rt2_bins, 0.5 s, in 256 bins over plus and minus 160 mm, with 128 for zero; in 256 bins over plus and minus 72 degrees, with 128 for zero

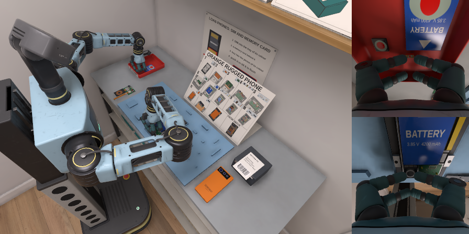R 336 20 37, -22 -4 -97, 21 -98 0, 11, tips 19 -13 109, 19 14 109, -19 7 108, -19 -6 109. L 449 513 6, -13 -1 -99, 18 -98 -1, 10, tips 19 13 109, 19 -13 109, -19 -13 109, -19 12 109. Base. Camera 175 -588 900, 28 56 -78, 90 -44 1

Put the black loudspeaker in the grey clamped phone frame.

0 127 128 125 128 128 128 255 128 128 128 128 128 128 128 128 128 128 128 128 128 128 128 128 128 128 232 128 128 128 128 128 128 128 128 128 128 128 128 128 128 128
